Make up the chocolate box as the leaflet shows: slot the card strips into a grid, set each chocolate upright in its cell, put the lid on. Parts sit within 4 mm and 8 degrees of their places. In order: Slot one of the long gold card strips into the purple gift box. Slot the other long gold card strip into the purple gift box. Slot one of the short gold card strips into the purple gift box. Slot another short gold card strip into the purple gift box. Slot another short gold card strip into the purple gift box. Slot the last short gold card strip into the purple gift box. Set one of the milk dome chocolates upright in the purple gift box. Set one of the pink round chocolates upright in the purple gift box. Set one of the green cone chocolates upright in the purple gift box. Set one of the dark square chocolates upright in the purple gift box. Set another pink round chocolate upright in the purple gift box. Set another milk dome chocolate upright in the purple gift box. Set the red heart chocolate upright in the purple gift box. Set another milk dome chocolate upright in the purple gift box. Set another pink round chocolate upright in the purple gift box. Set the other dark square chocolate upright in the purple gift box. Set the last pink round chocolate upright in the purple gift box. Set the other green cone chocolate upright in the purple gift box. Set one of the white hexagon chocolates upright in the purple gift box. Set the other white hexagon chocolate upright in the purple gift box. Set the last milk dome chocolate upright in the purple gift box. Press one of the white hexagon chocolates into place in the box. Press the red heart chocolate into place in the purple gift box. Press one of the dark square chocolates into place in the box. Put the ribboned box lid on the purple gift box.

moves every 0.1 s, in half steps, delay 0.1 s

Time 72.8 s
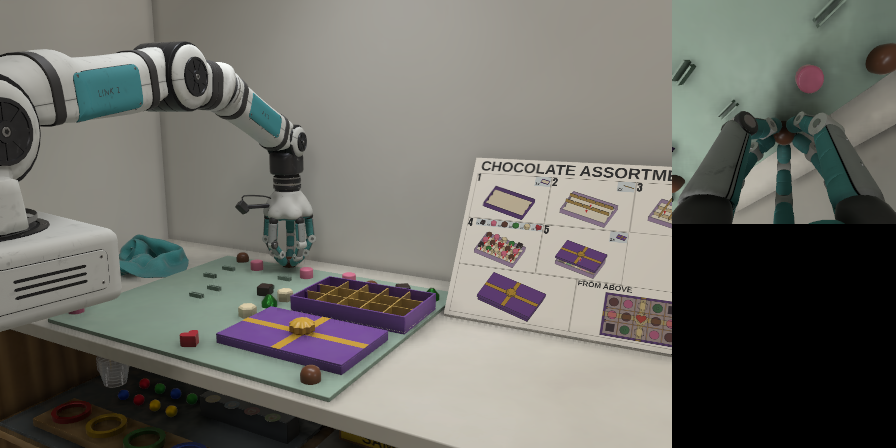C513 R472589586500600500560500580021t500482646i518494647m511515646r489515647l482494647e435494496

R514450469
R526470445
R539486421
R546494404
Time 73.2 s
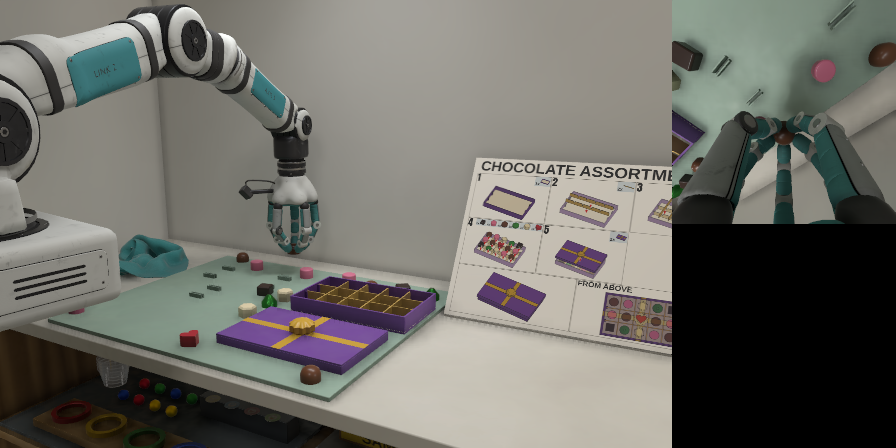C513 R477582576500600500560500580021t500482646i518494647m511515646r489515647l482494647e437479491

R549496399
R551498399
R551498399
R550498401
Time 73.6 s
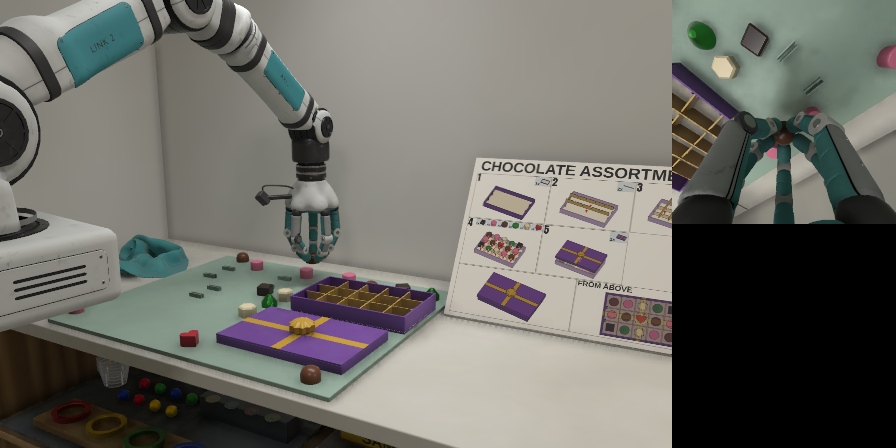C513 R487582558500600501560500580021t500482646i518494647m511515646r489515647l482494647e441468483

R543502414
R533506431
R518510460
R507508481
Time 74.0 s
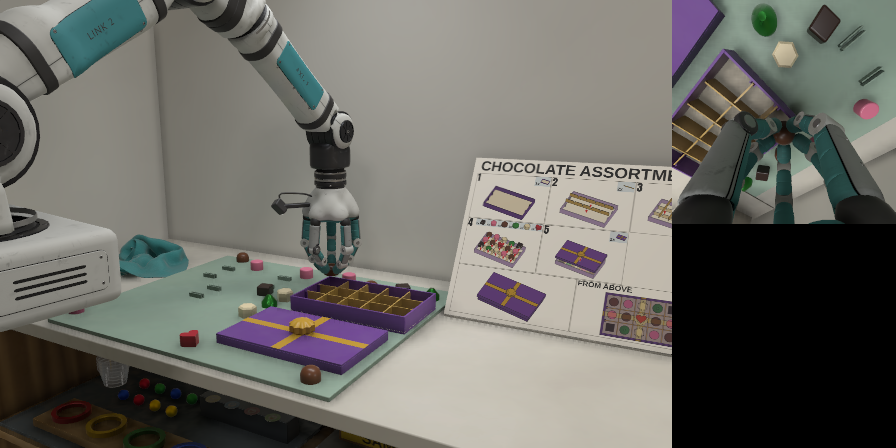C513 R496583541500600501560500580021t500482646i518494647m511515646r489515647l482494647e446461475

R502504493
hold
R499498498
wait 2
R499502498
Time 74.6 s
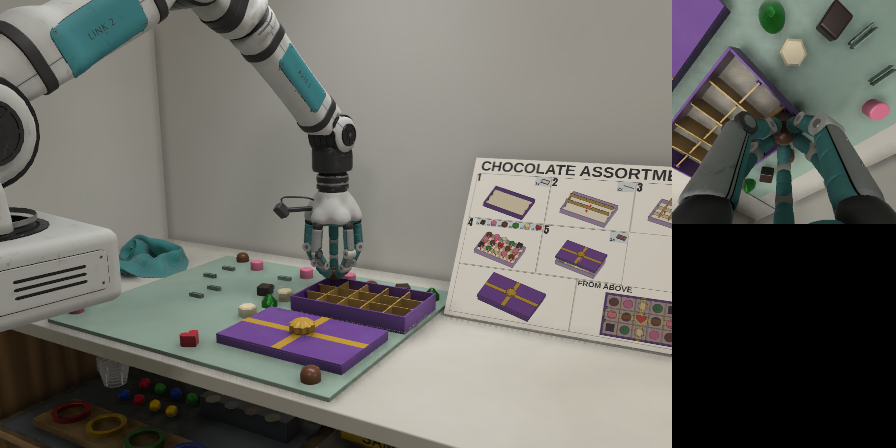C513 R496584541500600500560500580021t500482646i518494647m511515646r489515647l482494647e446461475

R499506498
R501510498
R501508498
R501504496
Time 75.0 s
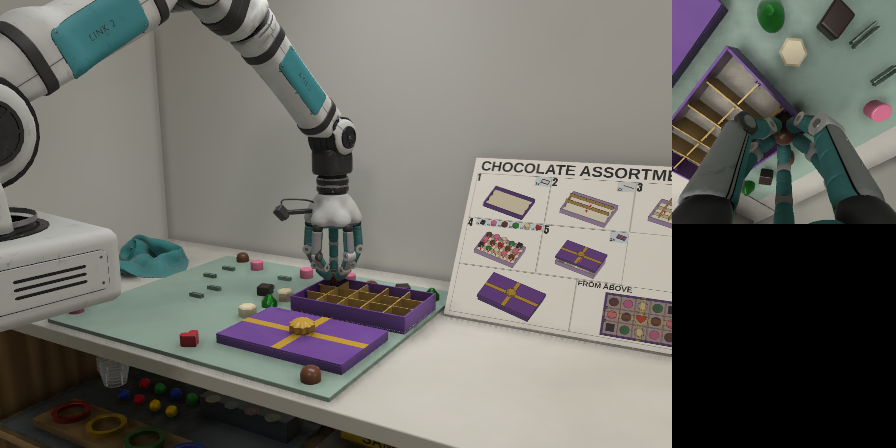C513 R496586541500600500560500580021t500482646i518494647m511515646r489515647l482494647e447462475

R499500496t500505498i491503496m496495497r505492496l509502496
Rt500502499i497501498m499498499r502497498l503501498
R499498498t500499500i501500500m500501500r500501500l499500500
Rr500501500
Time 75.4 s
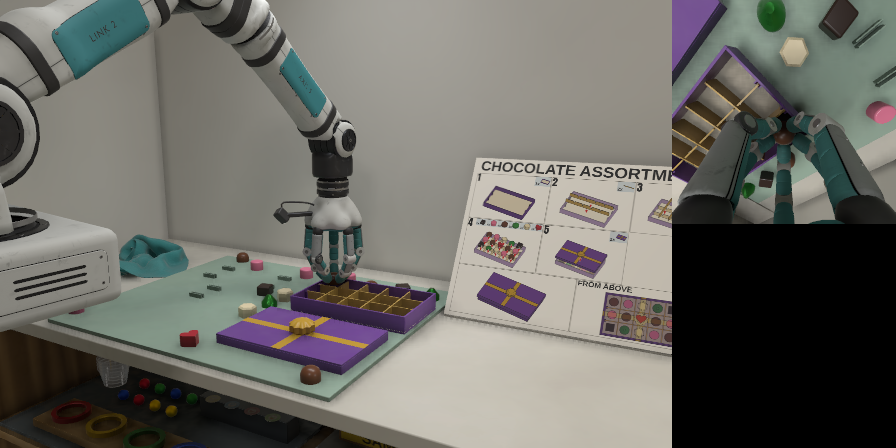C513 R496586541500600500560500580023t500481646i518494647m511516646r488516647l481494647e447462475

R499494498t500499500m500501500r500501500l499500500
R499488498i501500500m501501500r499500500
R501482498t500497500i503499500m502502500r498502500l497499500
R501486496t500494500i507498500m504505500r496505500l494498500
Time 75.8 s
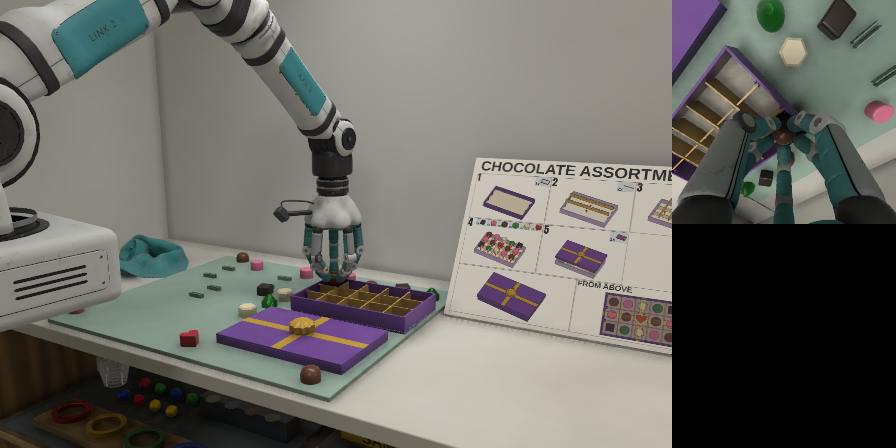C513 R496585541500600500560500580026t500480647i520494647m512517646r487517647l480494647e446461475

Rt500490500i509497500m506508500r495508499l491497500
Rt500490500i509497500m506508500r494508499l491497500
R499498498
Rr498503500l496499500
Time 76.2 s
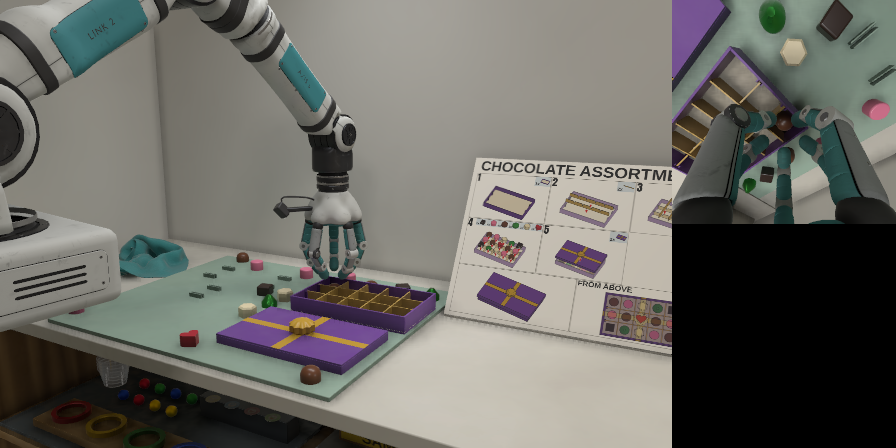C513 R496584541500600500560500580046t500469647i529491647m518525646r482525646l471491647e446461475

Ri502499500
R502492501499498498500
R504486507499492498500t500502500i498501500m500499500r501499500l502501500
R509486525502482499500t500505500i495502500m498496500r502497500l505502500
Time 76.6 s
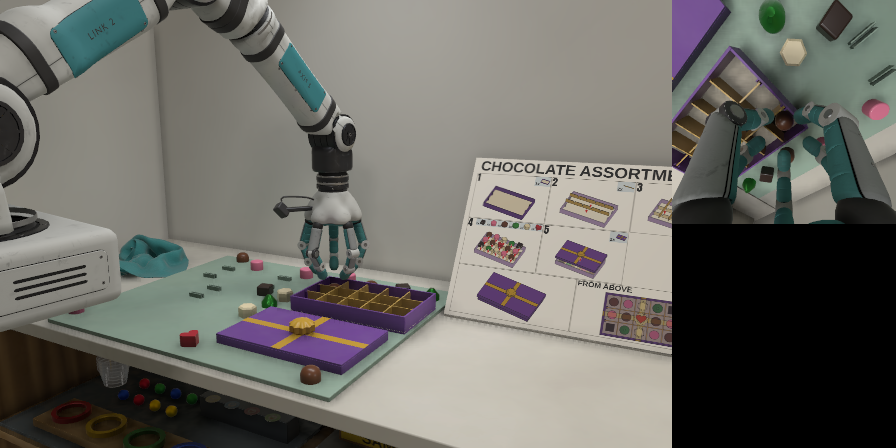C513 R496584541500600500559500580050t500467647i531490647m519527646r481526646l469490647e446461475

R517492541502474499500t500505500i495502500
R524498556500468500500t500504500m497497500r502497500l504501500
R526500563500466500500t500502499i496501498m498498499r502498499l504501498
R525498560500468500500t500505497i491503496m495494497r505494497l509502496
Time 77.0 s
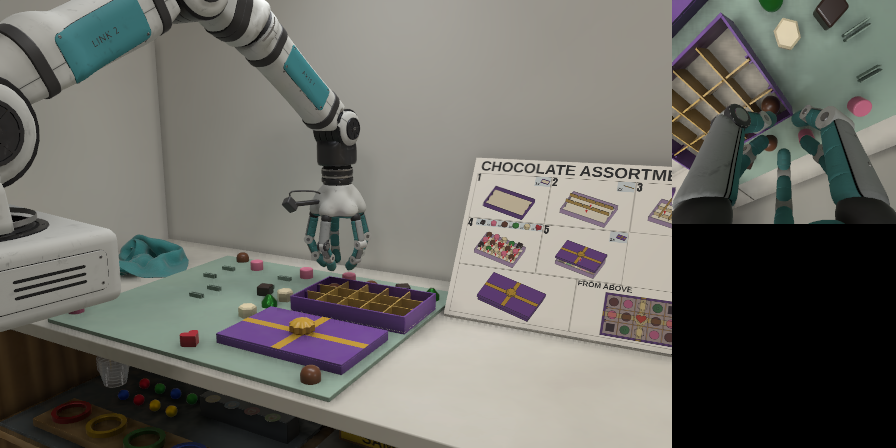C513 R500582552500600500541500591040t500473647i526492647m517523646r483523646l474492647e448471480

R519498549500470500500t500500501i500499500m499499500r501499500l500499500
R512500530502478499500t500501500i498500500m499498500r501498500l502501500
R506502513502488499500t500504499i495501498m497496498r503496498l505502498
Rt500499500i503499501m501501501r499501501l497500501
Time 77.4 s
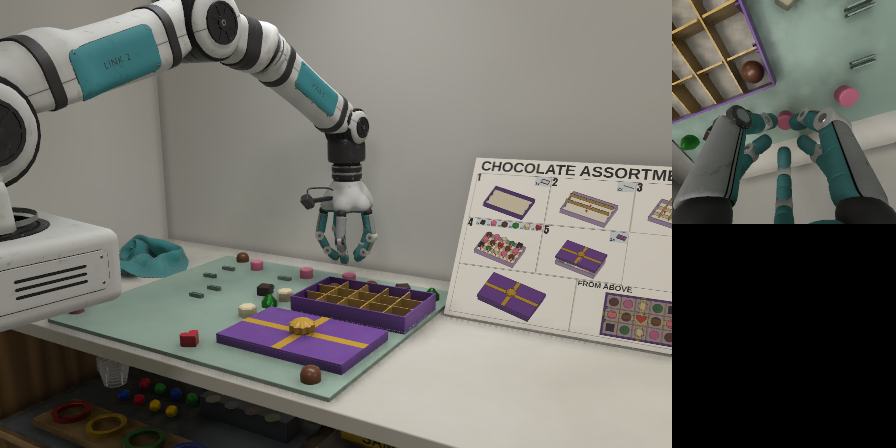C513 R503582561500600500524500597034t500475646i522492645m515520645r485520645l478493645e449479484

R502498499t500497501
hold
hold
R499506498
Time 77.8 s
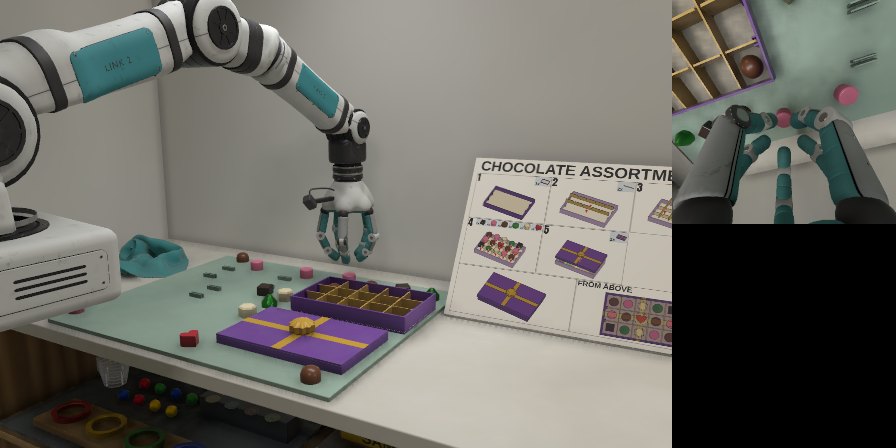C513 R504582562500600500523500597037t500473646i525492646m515521646r485521646l475492646e450480484

R499516498
R499532498
R501542498t500501500i499501500m499499500r500499500l501500500
R501538498t500504500i496502500m498497500r502497500l504501500
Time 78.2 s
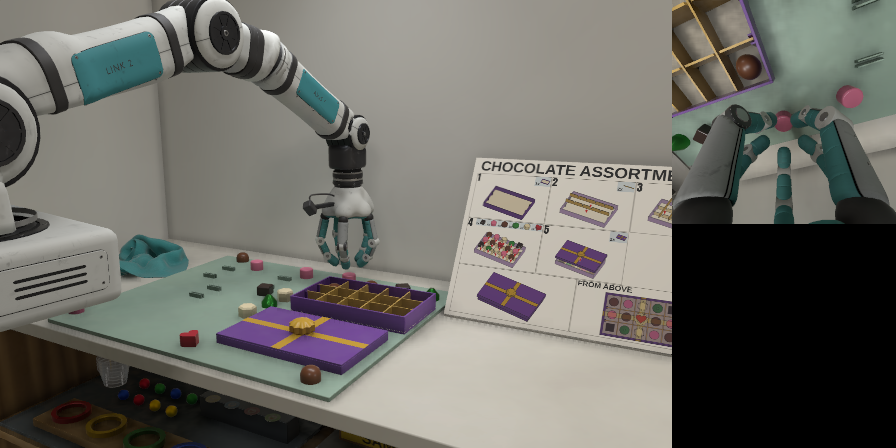C513 R504588562500600500523500597037t500473646i526491646m515521646r484522646l474492646e450484485

R501522498t500504500
R499508498t500504500i496501500m497496500r503497500l504501500
Rt500504500i496501500m497496500r503497500l504501500
Rt500504500i496501500m497496500r503496500l504501500
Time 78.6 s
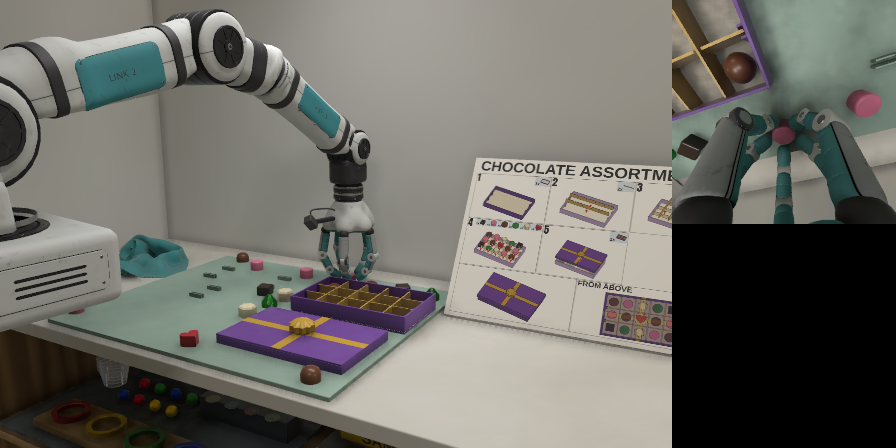C513 R504592562500600500523500597029t500478646i521493646m513518646r487518646l478493646e451486486

R499498496t500504500i496501500m497496500r502496500l504501500
Rt500499500i495502500m500499500r503496500l505501500
Rt500502499i496501498m498496498r502497498l504501498
Rt500506497i492502495m495493495r505494495l508503495
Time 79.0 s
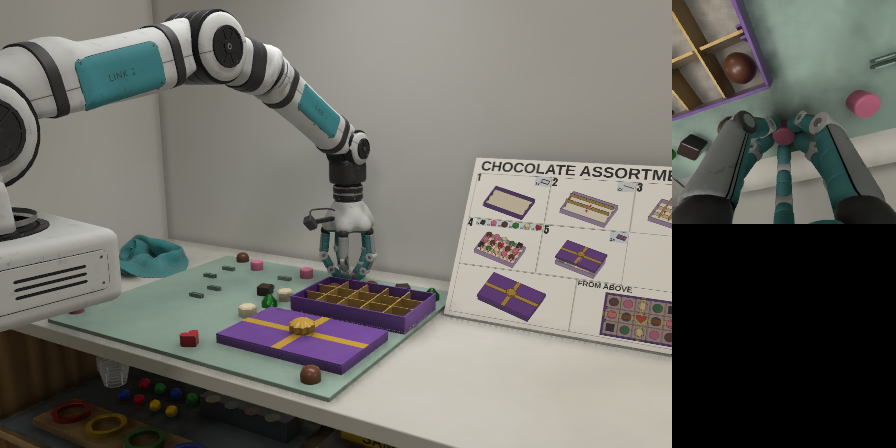C513 R504592562500600500523500597024t500479647i519494647m512516647r489516647l481494647e451486486

Rt500509496i490503494m493491494r506492494l510504494
R501496498
R501488498l509503495
R499478496t500507497
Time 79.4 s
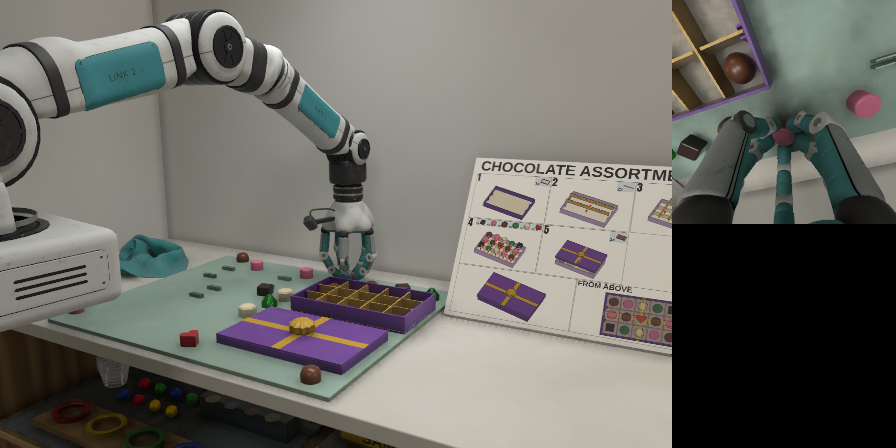C513 R504592562500600500523500597022t500481646i518494646m511515646r489515646l482494646e451486486

R498458494
R499444488
R502450468
R503470443
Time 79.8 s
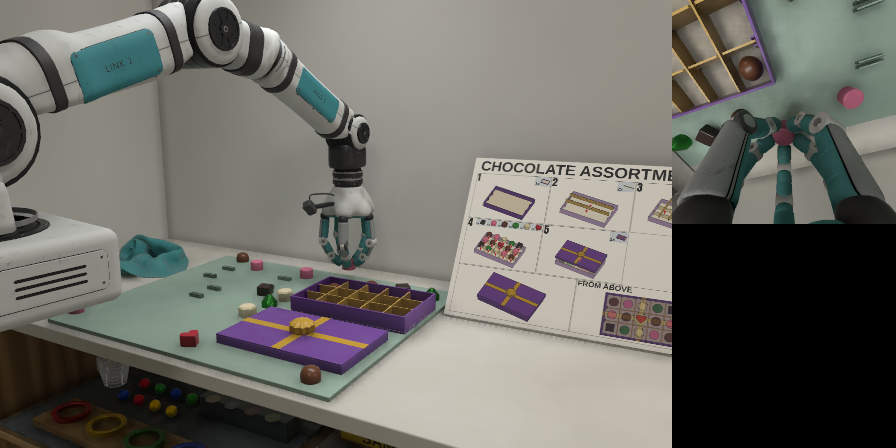C513 R504583559501600500523499597022t500481646i518494646m511515646r489515646l482494646e450477483

R505484418
R505494403
R504504410
R501512429498498501500
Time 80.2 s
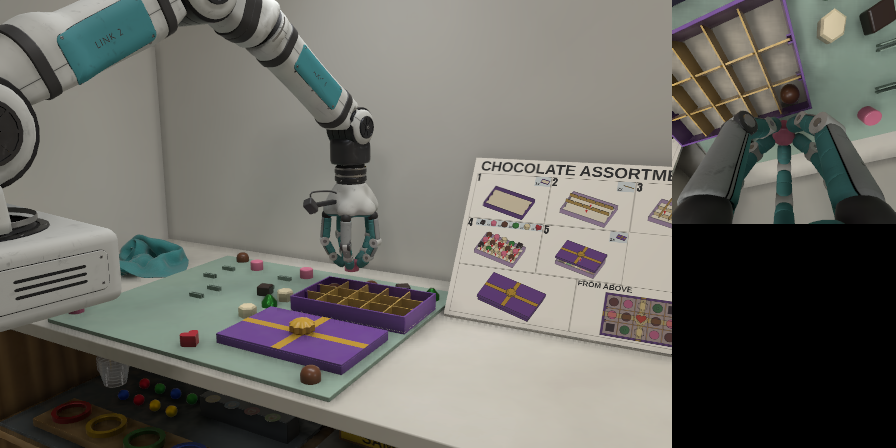C513 R505581543501600501523499597022t500481646i518494646m511515646r489515646l482494646e450466476

R501512458
R501510479
hold
hold
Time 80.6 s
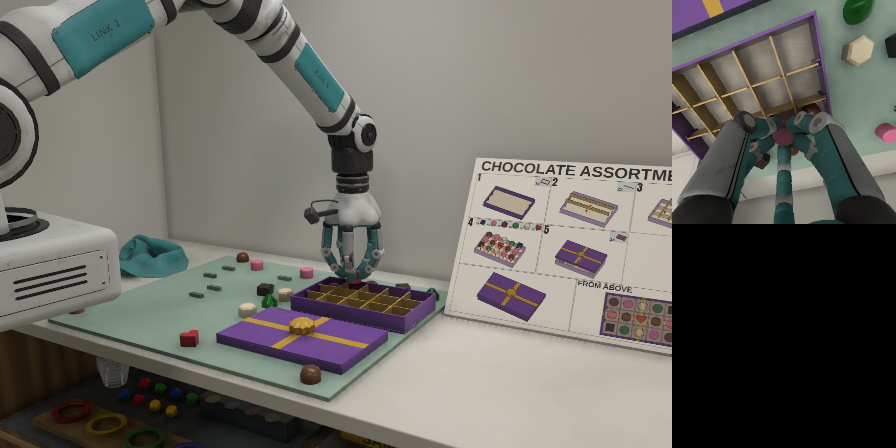C513 R505584535500600500522500598022t500481646i518494646m511515646r489515646l482494646e451462472

hold
R499502498
R501508498
R501510498
R501508496
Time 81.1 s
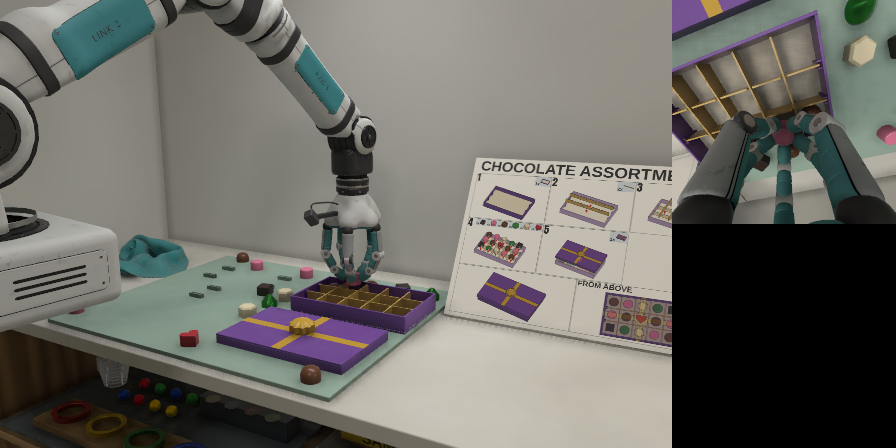C513 R505585535500600500522500598022t500481646i518494646m511515646r489515646l482494646e451463473

R499504496
Rt500505497i493503496m495494496r504494497l507502496
R499498498t500502499i497501499m498498499r501498499l502501499
Rt500499500i501500500m501500500r500501500l499500500
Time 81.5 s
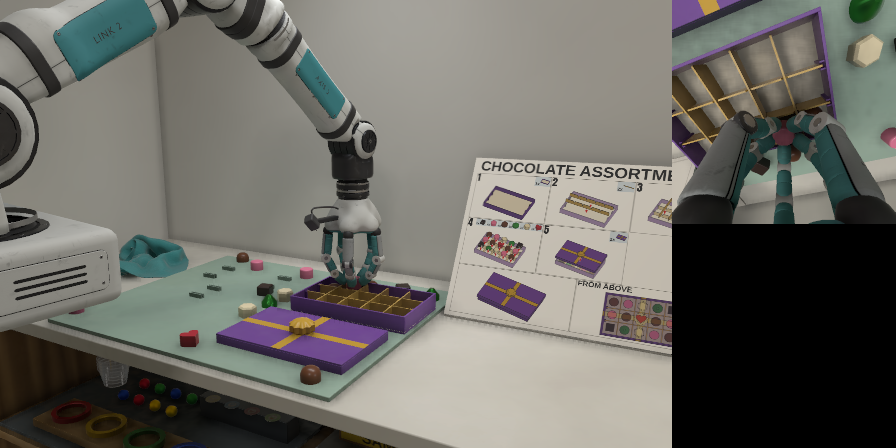C513 R505586535500600500522500598022t500481646i518494646m511515646r489515646l482494646e451463473

R499496498m501500500
R499494498t500499500m501501500r500501500
R499488498t500499500i501500500r499501500l499500500
R499482498t500497500i503499500m501502500r498502500l497499500
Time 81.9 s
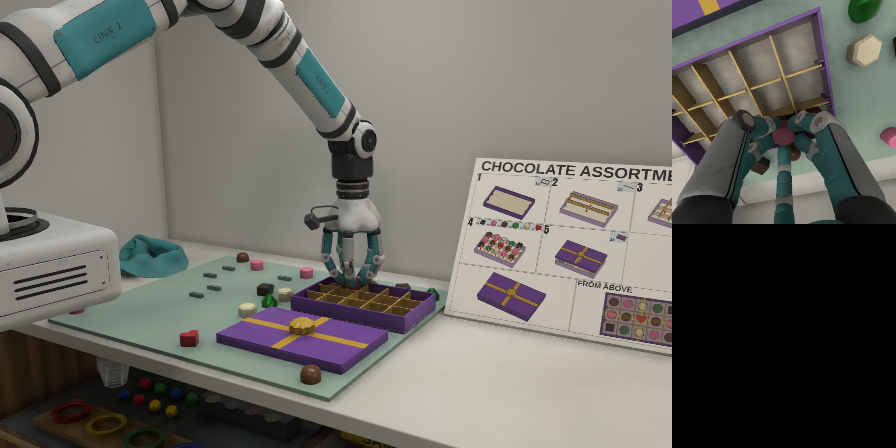C513 R505586535500600500522500598026t500479647i520494647m512517647r488517646l480494646e451463473

Rt500494500i507498500m504505500r496505500l494498500
Rt500491500i509497500m506508500r494508500l491497500
Rt500491500i509497500m506508500r494507500l491497500
R501498498r496505500
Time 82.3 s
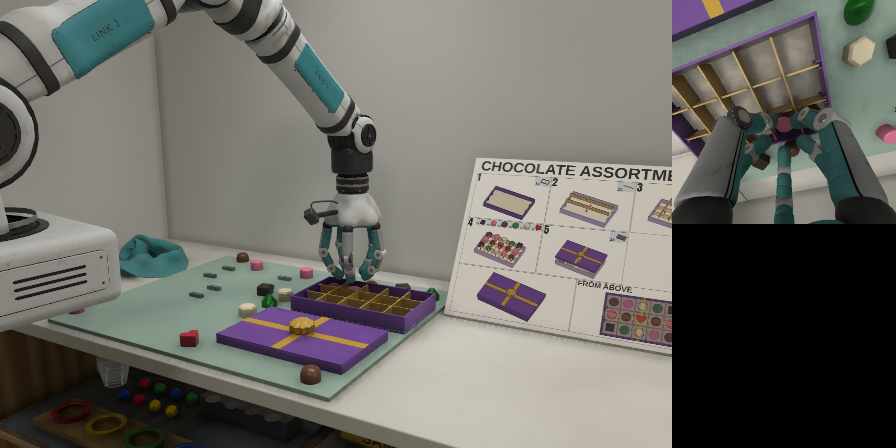C513 R505584535500600500522500598040t500471647i527491647m517522647r484523646l473492646e451462472

hold
R501496496
R507490496502498501500
R522484496502494499500t500502500i498500500m499499500r501499500l501500500
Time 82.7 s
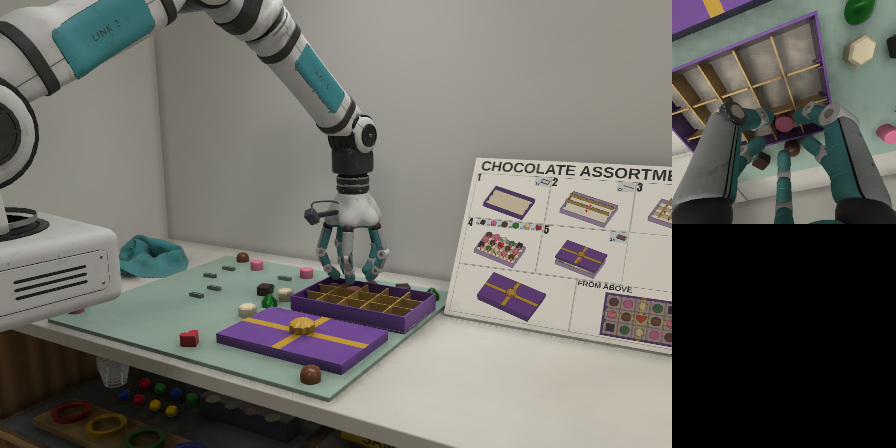C513 R505584535500600500522500598049t500467647i531490647m519526647r481526646l469490646e451462472

R551486496500486500500t500505500i495501500m497496500r502496500l504501500
R580494497500480500500t500505500
R600500495500478500500t500504500i496502500r502497500l504501500
R609498495500478500500t500503499i496502499m497496499r503497499l504501499
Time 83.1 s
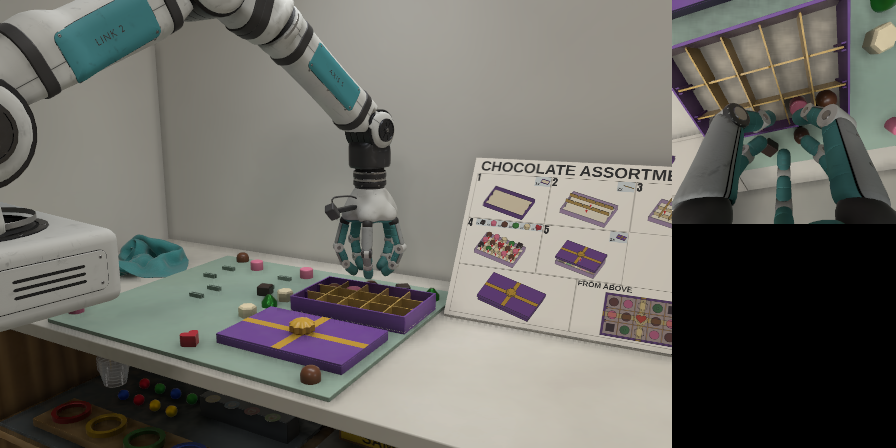C513 R518582535500600500511500599041t500472647i527491647m517523647r483523646l472491646e458470472

R604498494500484500500t500501500i499501500m499499500r501500500l501500500
R592498496r501500500l501500500
R561500496
R532502497
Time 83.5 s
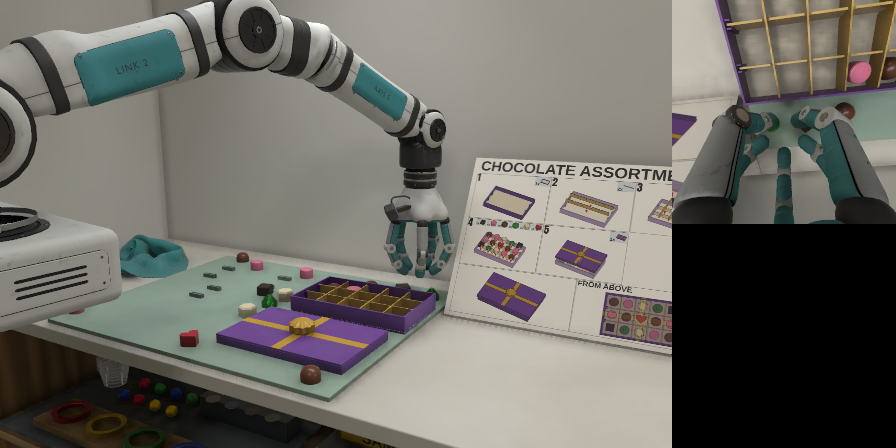C513 R537582535499600500502500600037t500473646i525492646m516521646r484522646l475491646e466484472

R512500497l499500501
hold
R499498498
hold
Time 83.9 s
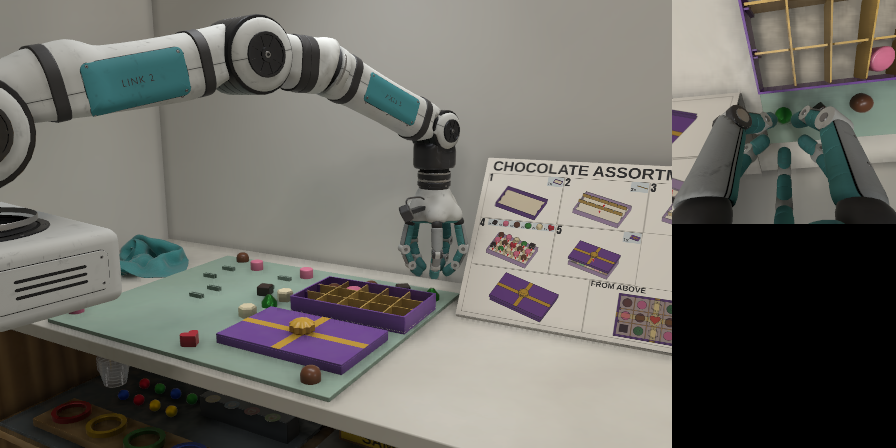C513 R542582535500600500502500600037t500473647i526492647m516521647r485522646l475492647e467490471

hold
R499506498
R500514500
R500520500
R499518498t500502500i498500500m499499500r500499500l502501500
R499508498t500505500i495501500m497496500r502496501l505502500
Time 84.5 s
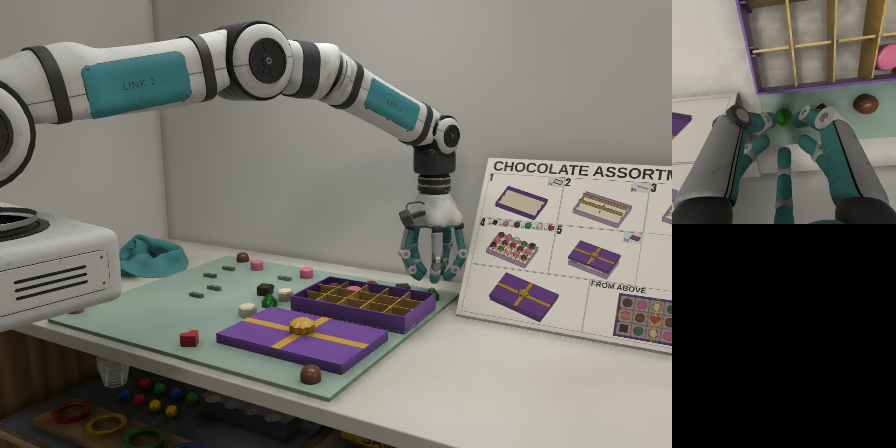C513 R542585535500600500502500600037t500473647i526492647m516521647r485522646l474492647e468492472

Rt500505500l505502500
Rt500505500i495502500m497496500r503496500l506502500
Rt500505500i495502500m497496500r504495500l506502500
Rt500505500i495502500m497496500r504495500l506502500
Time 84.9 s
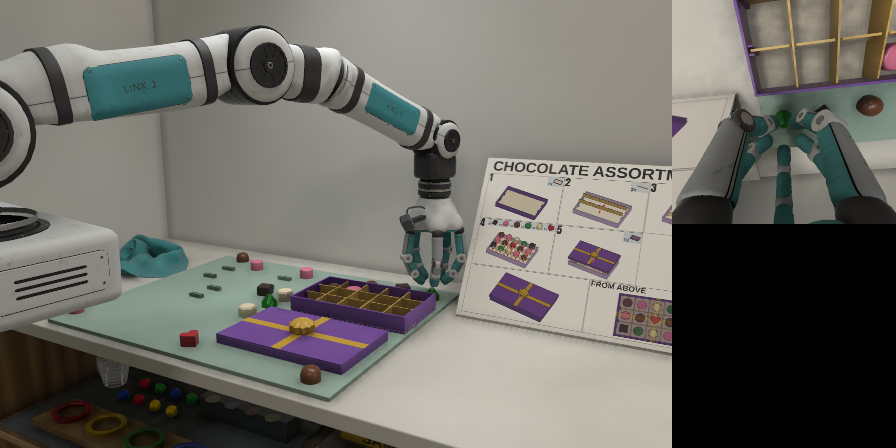C513 R542587535500600500502500600027t500479647i520493647m513517647r487518647l480494647e468493472

Rt500505500i495502500m497496500r503495500l506502500
Rt500505500i495502500m497495500r504495499l506502499
R499498496t500505500i495502500m497495500r504495499l506502499
Rt500505500i494502500m496495500r503495500l506502500
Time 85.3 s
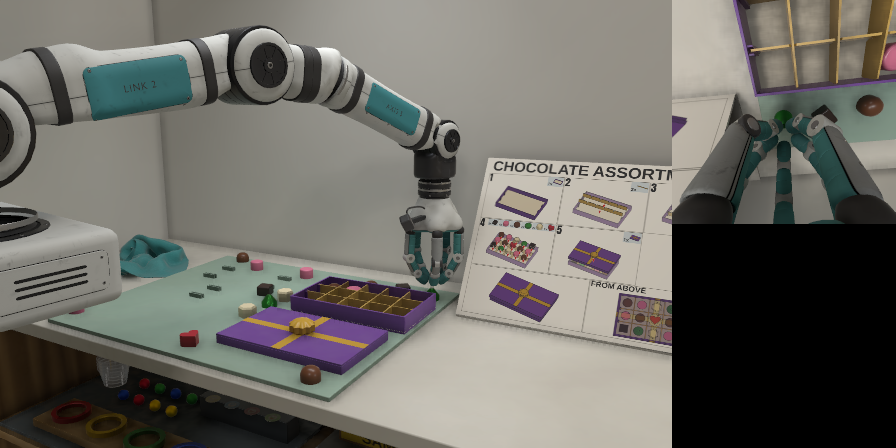C513 R542587535500600500502500600014t500486647i515496647m509512647r491512647l487496647e468493472

Rt500505500i494502500m496495500r503496500l505501500
Rt500506500i494502499m496495499r503495500l507502501
Rt500507499i492502501m495493501r504493501l508502501
Ri492502501r505492501
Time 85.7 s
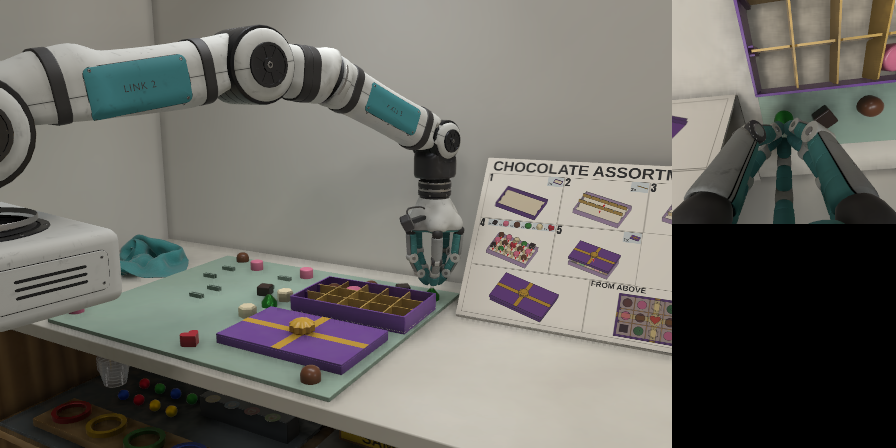C513 R542587535500600500502500600007t500489649i511497649m507509649r493510649l490497650e468493472

Rt500508496i489503494m494491494r506491494l513504495
Rt500509495i488504494m493490494r506491492
hold
Rr506491494l510503495
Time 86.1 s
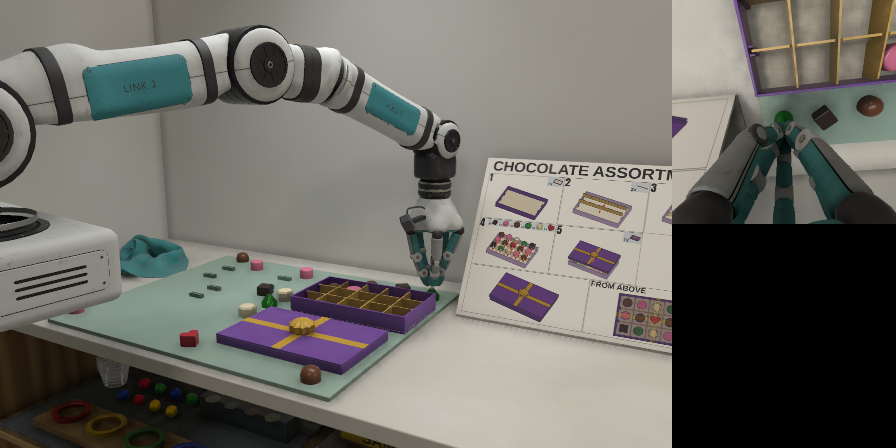C513 R542587535500600500502500600004t500490649i509497650m506508650r494509650l492498651e468493472

Rt500508496m493490495r507491494l510503495
Rt500507496i490504495m493491495r507491495
R498498499500498500500t500501497i497502497m497496497r503496496l502501498
Rt500489499i509498498m505507498r497505497l490497499
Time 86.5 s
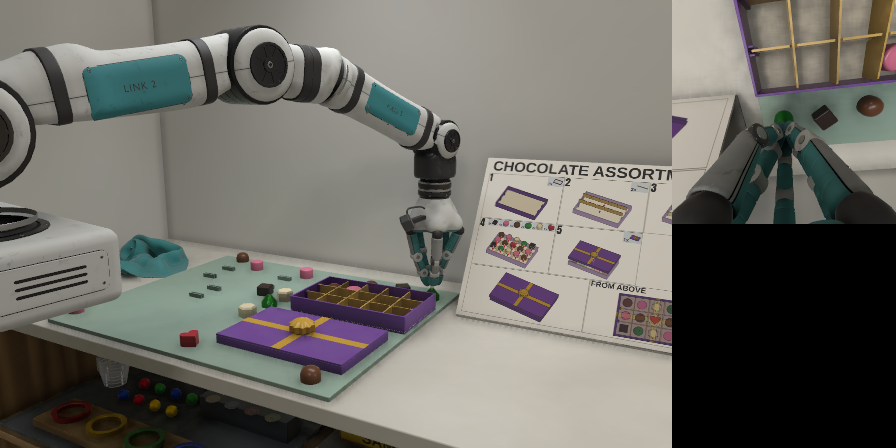C513 R542587535500600500502500600005t500490649i509497651m506508651r494510650l493499650e468493472

Rt500484500i514496496m507509495r492511498l481495497
R499496496t500486499i517495497m509513497r492510498l481495498
R499488496t500491499i512496499l485495498
R499482498502502499500m505506500l493497499
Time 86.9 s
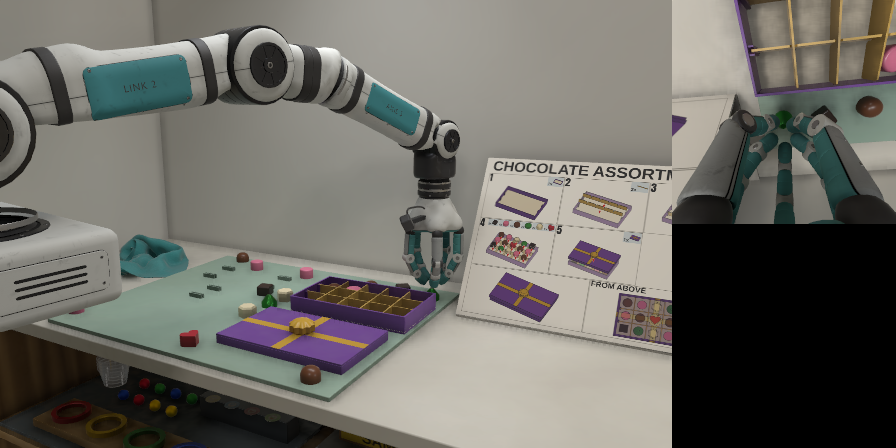C513 R542587535500600500501500600027t500476648i520494647m511515647r489518647l481495648e468493472

R499478498i502499500r498502500
R499480498500500500500
R499486496t500501500
Rr499500500l500499500
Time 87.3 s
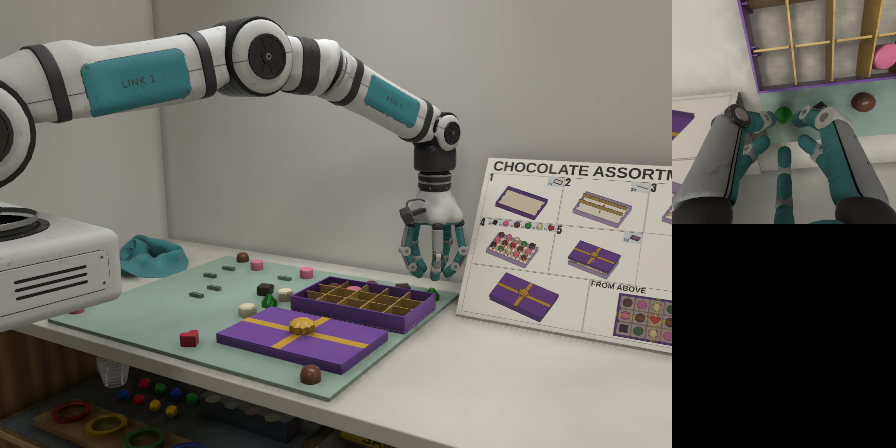C513 R542583535500600500501500600038t500472647i526492647m516521647r485522646l474493647e468490472

Rl500498500
hold
R498500499
R498506499
R499514498
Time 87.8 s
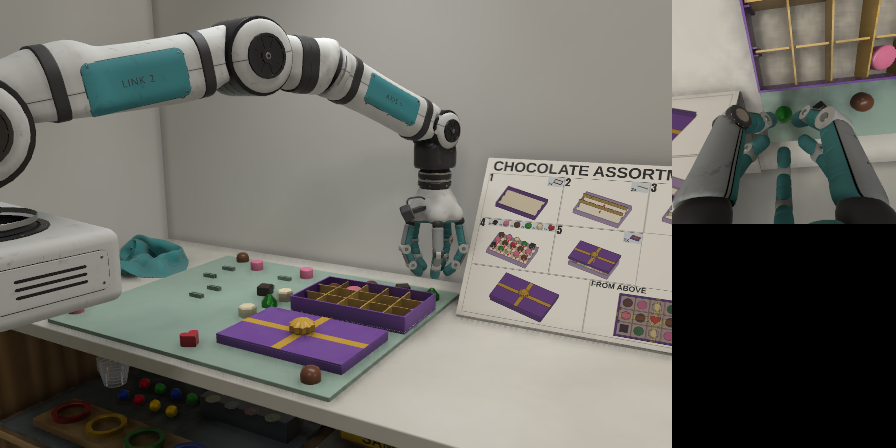C513 R542583535500600500501500600037t500473647i526492647m516521647r484522647l474491647e468490472

R499518496
R499516496t500502500i498500500m499498500r501499500l502501500
R499508498t500505500i495502500m497496500r503496500l505502500
Rt500505500i495502500
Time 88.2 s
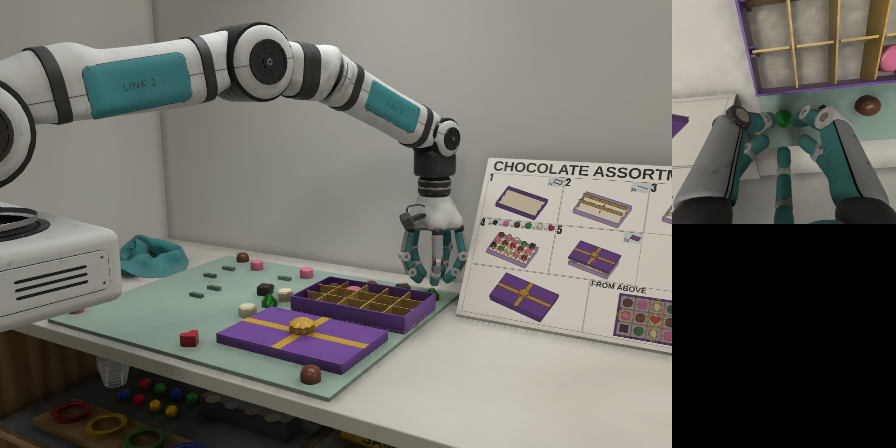C513 R542586535500600500501500600036t500474647i525492647m515521647r485521647l475491647e468492472

Rt500505500i494502500m496496500r503496500l506502500
Rt500505500i494502500m496496500r503496500l506502500
Rt500505500i494502500m497495500r503496500l506502500
Rt500505500i494502500m497495500r503496500l506502500
